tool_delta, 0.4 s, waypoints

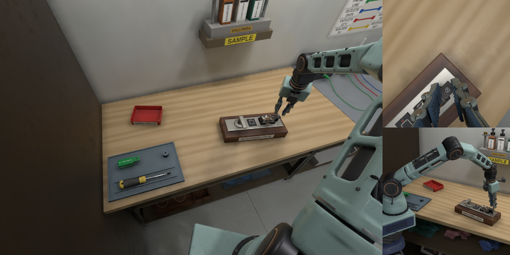R 409 611 594, 8 98 19, 92 0 -39, 21. Base. Head 12 51. Camera 736, 0 78 63, 100 0 0

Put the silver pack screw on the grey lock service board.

R498500512500500500500 B500500500 E499500
